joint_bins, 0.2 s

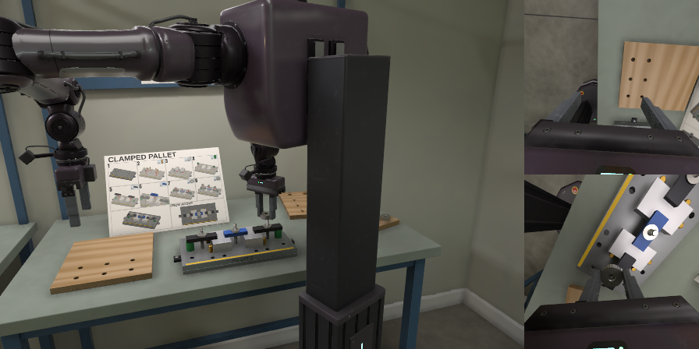R joints 75 25 -114 124 -72 -29 -98, 247 -74 124, 0 -1 -100, 96 27 0, 35. L joints 99 90 -111 117 -79 -6 2, 347 411 226, 0 0 -100, 91 -40 0, 102. Torso joints 920. Base. Camera -537 547 525, 76 -59 -27, -62 -79 -2

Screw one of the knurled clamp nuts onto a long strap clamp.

147 96 128 107 133 155 110 0 128 128 128 128 128 128 128 236 128 128 128 128
